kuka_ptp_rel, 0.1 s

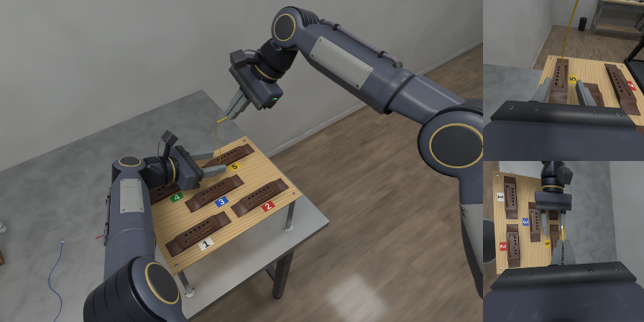R joints -14 52 -1 35 6 76 91, 681 -39 351, 26 48 -84, 94 8 34, 2. L joints 3 67 6 43 43 69 79, 690 16 204, 10 -90 -42, -99 -11 0, 50. Torso joints 528. Camera 211 187 800, 57 -30 -76, -49 -87 -3

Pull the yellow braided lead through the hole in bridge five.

R: PTP_REL {A1 -0.02, A2 0.72, A3 -0.24, A4 -0.04, A5 -0.36, A6 0.03, A7 -0.24}
R: GRIP(0.0)
L: PTP_REL {A1 0.98, A2 -1.00, A3 -0.07, A4 0.34, A5 -0.15, A6 1.17, A7 -0.17}
